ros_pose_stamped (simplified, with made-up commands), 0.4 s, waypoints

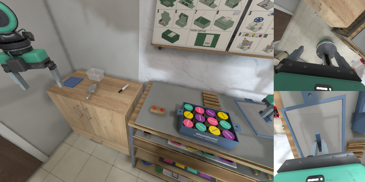R 397 -731 108, 0 0 -100, 35 94 0, 14. L 500 283 334, 0 0 -100, 0 -100 0, 110. Base. Camera 138 -13 567, 76 -10 -64, -14 -99 0
right_pose: {position: {x: 0.3969, y: -0.7305, z: 0.1078}, orientation: {x: 0.180, y: 0.984, z: -0.001, w: 0.003}}
right_gripper: {position: 0.0136}
left_pose: {position: {x: 0.5001, y: 0.2833, z: 0.3337}, orientation: {x: -1.000, y: 0.000, z: 0.001, w: 0.000}}
left_gripper: {position: 0.1100}
base: {forward: 0.0000, left: 0.0000, turn_left: 0.000}

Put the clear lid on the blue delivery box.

right_pose: {position: {x: 0.4079, y: -0.6442, z: 0.1362}, orientation: {x: -0.032, y: 0.999, z: -0.002, w: 0.002}}
right_gripper: {position: 0.0087}
left_pose: {position: {x: 0.5008, y: 0.2832, z: 0.3333}, orientation: {x: -1.000, y: 0.000, z: 0.001, w: 0.000}}
